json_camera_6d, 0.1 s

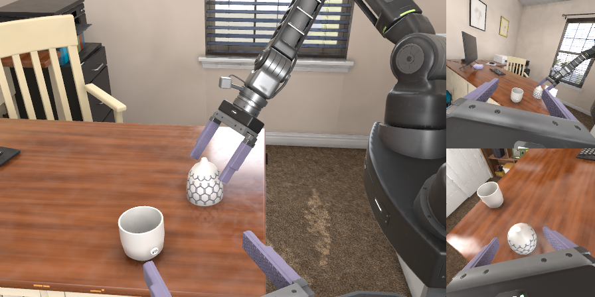R -30 37 995, -54 84 6, -57 -41 71, 110. L -21 125 491, -45 -38 81, 89 -20 40, 110. Camera 607, 0 -87 -50
{"right": {"position": [-0.030, 0.037, 0.995], "rotation": [-0.624, -0.350, -0.699, -0.568, -0.411, 0.713], "gripper": 0.110}, "left": {"position": [-0.021, 0.125, 0.491], "rotation": [-0.005, -0.903, -0.429, 0.893, -0.197, 0.405], "gripper": 0.110}}

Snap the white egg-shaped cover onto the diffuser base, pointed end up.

{"right": {"position": [-0.037, 0.067, 1.008], "rotation": [-0.624, -0.351, -0.698, -0.566, -0.412, 0.713], "gripper": 0.110}, "left": {"position": [-0.022, 0.125, 0.491], "rotation": [-0.004, -0.904, -0.428, 0.893, -0.196, 0.405], "gripper": 0.110}}
